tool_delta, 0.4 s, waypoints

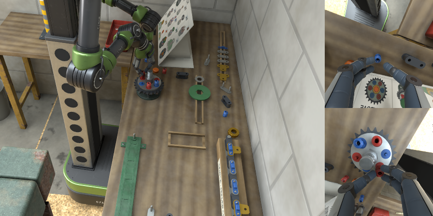R -13 961 1153, 0 100 0, -90 0 -44, 9, tips 0 -14 145, 12 12 147, -12 12 147. L -4 1009 1372, 0 100 0, -19 0 98, 18, tips 0 18 145, 12 -17 146, -12 -17 147. Base. Camera 1894, 6 72 69, 100 -8 0

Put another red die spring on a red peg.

R500501512500500501491t500508497i500493498m500493498 L499498533500500500506t500503500i500497500m500497499 B500500500
